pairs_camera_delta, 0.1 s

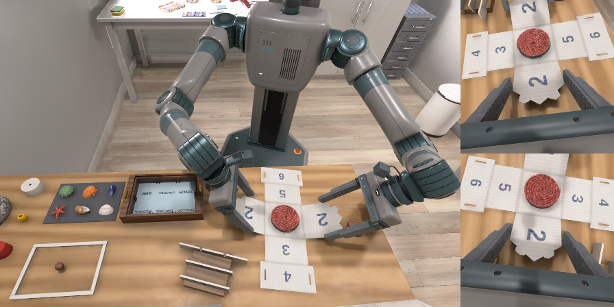R 52 157 698, 46 62 64, -9 75 -66, 102. L 265 174 689, -64 47 61, 9 -75 66, 102. Base. Camera 667, 2 -66 -75

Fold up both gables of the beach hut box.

R: position x=+7 y=-6 z=-9 rotation rx=+0.6 ry=-2.4 rz=+2.1 grip=-5 | L: position x=-7 y=-8 z=-8 rotation rx=-0.4 ry=+2.3 rz=-2.0 grip=-5 | base forward=+0 left=+0 turn_left=+0.0
